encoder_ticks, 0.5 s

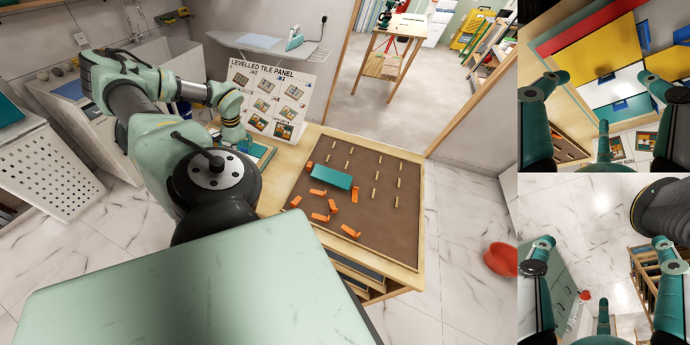R joints -9 101 12 114 -113 107 82, 345 -476 268, 0 0 -100, 0 100 0, 142, tips 0 -82 147, 71 41 147, -71 41 147. L joints 80 118 -107 108 -116 73 110, 146 631 93, 3 3 -100, -75 66 0, 109, tips 0 62 147, 54 -31 146, -55 -31 146. Torso joints 491. Base. Head 71 50. Camera 47 73 643, 21 61 -76, 95 -33 0
1944,3200,2188,3350,767,3263,2985,142,0,-82,147,71,41,147,-71,41,147,2958,3388,832,3282,729,2878,3303,109,0,62,147,54,-31,146,-55,-31,146,491,0,0,2048,2855,2615

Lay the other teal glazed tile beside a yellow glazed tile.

1948,3198,2185,3351,765,3266,2984,142,0,-82,147,71,41,147,-71,41,147,2896,3158,938,3304,679,2950,3075,109,0,62,147,54,-31,146,-55,-31,146,491,0,0,2048,2855,2615
